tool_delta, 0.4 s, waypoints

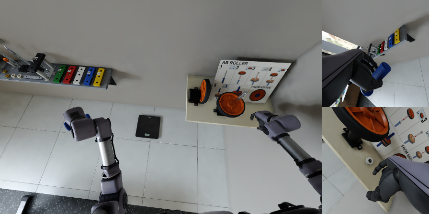R 604 788 204, 23 95 -22, -6 24 97, 33, tips 15 14 124, 23 79 125, 5 44 74, -11 40 67, -27 37 59. L -414 632 182, -44 89 -6, 48 18 -86, 26, tips 16 -26 124, 22 -67 125, 5 -66 125, -12 -43 56, -28 -40 51. Base. Camera 879, 0 93 37, 100 0 0

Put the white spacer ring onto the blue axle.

R494525503491525524501t500500500i500501500m500500500r500500500l500500501 L500500500499501500485t500480494i499510497m500510496r500501500l500500500
